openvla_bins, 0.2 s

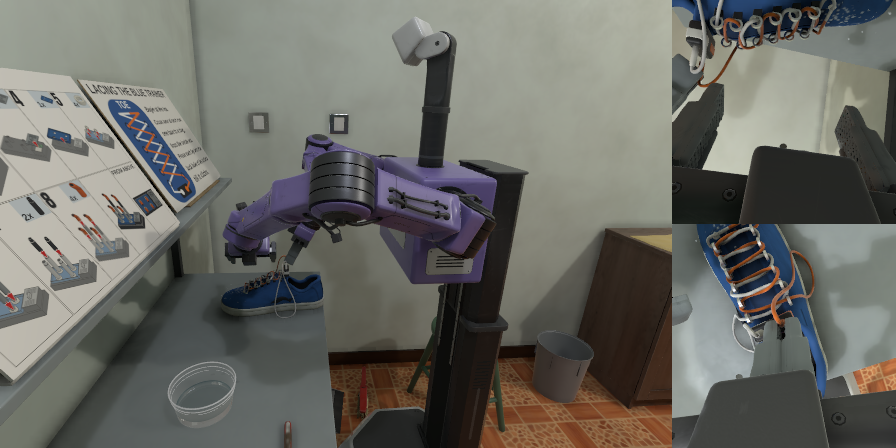R -132 101 1037, -47 82 32, 11 -31 95, 4. L -223 89 961, -12 37 92, -99 2 -14, 94. Base. Camera 567, 2 -95 -31

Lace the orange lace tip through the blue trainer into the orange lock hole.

128 129 128 128 128 128 0 128 128 128 128 128 128 254 128 128 128
